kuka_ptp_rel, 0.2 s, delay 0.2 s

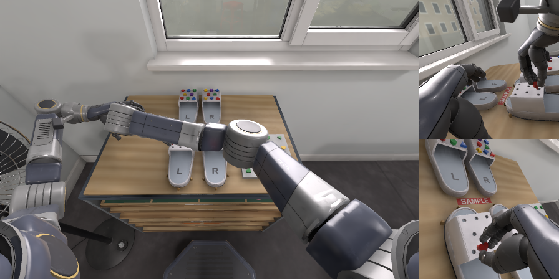R joints -30 76 -73 48 34 -110 114, 493 143 121, 1 -1 -100, 71 -71 1, 9, tips 14 34 125, 24 59 126, 6 57 126, -10 41 62, -21 40 56. L joints 49 58 -38 43 105 -99 -65, 543 298 156, -8 -65 -76, -52 68 -53, 96, tips 15 23 117, 21 -116 118, 4 -117 119, -12 -117 115, -28 -114 95. Torso joints 542. Base. Head 0 52. Camera 109 2 622, 61 0 -79, 0 -100 0

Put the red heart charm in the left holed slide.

R: PTP_REL {A1 -2.04, A2 -0.47, A3 0.71, A4 -3.99, A5 -0.18, A6 0.31, A7 2.15}
R: GRIP(0.0)
R: SET_thumb({thumb_x 1.5, thumb_y 0.1, thumb_z 0.1})
L: GRIP(95.6)
